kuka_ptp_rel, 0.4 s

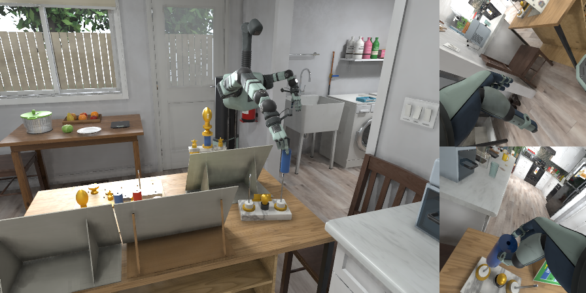R joints 120 28 -14 52 -4 -23 28, 668 -523 1087, 26 22 -94, 64 -77 0, 19, tips 13 17 104, 13 59 105, 5 37 53, -8 36 46. L joints 99 132 99 136 72 -27 -118, 218 400 1048, 0 1 -100, -77 64 0, 81, tips 13 10 103, 18 -89 104, 3 -90 105, -11 -90 102. Torso joints 814. Base. Camera 1197 -1529 1507, -63 70 -34, 74 67 1

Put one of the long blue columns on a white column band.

R: PTP_REL {A1 0.40, A2 0.34, A3 -0.34, A4 2.26, A5 -0.20, A6 2.42, A7 -0.46}
R: GRIP(3.6)
